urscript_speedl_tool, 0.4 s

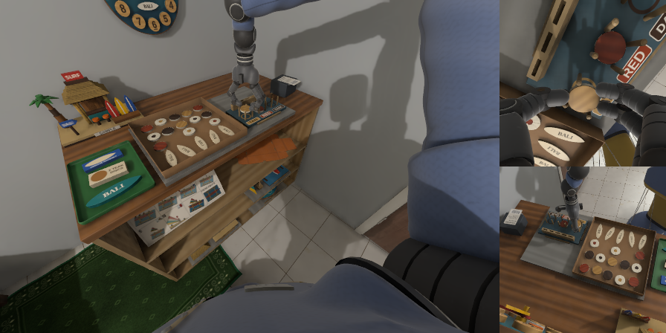R -18 383 706, 0 100 1, 93 1 -37, 38, tips 0 -31 159, 15 27 159, -15 33 161. Base. Camera 456, 0 74 67, 100 0 0

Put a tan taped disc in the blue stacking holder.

speedl(in_tool([0.001, 0.001, 0.079, 0.00, 0.00, 0.00]), a=5)
rq_move(218)
set_thumb([0.000, 0.000, 0.003])
set_index([0.000, -0.004, -0.002])
set_middle([0.000, 0.000, 0.000])
set_base([0.000, 0.000, 0.000])
